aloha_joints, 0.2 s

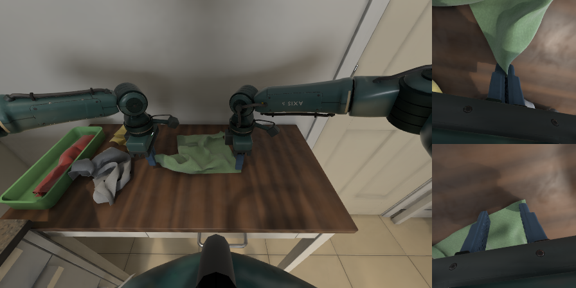R joints 99 21 -110 87 -80 75 -27, 489 -70 874, -1 0 -100, -100 -1 1, 44. L joints 95 44 -102 100 92 -82 -34, 474 197 888, 1 1 -100, -100 0 -1, 2. Torso joints 346. Base. Head 0 42. Camera 113 0 1281, 74 0 -67, 0 -100 0
[1.663, 0.763, -1.773, 1.743, 1.600, -1.424, -0.599, 0.02, 1.727, 0.360, -1.913, 1.517, -1.396, 1.301, -0.475, 0.40, 0.346, 0.000, 0.000, 0.000, 0.000, 0.732]

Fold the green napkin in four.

[1.663, 0.763, -1.773, 1.743, 1.600, -1.424, -0.599, 0.03, 1.719, 0.349, -1.914, 1.521, -1.404, 1.295, -0.485, 0.40, 0.346, 0.000, 0.000, 0.000, 0.000, 0.732]
